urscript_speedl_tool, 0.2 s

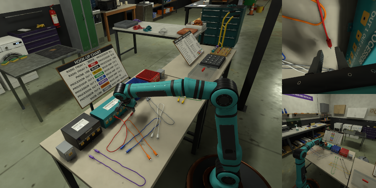R -110 764 917, 17 93 34, -89 0 46, 31. Base. Camera 815, -3 57 82, 100 5 0

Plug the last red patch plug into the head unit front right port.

speedl(in_tool([0.000, -0.002, 0.004, 0.00, 0.00, 0.00]), a=5)
rq_move(183)
set_base([0.000, 0.000, 0.00])
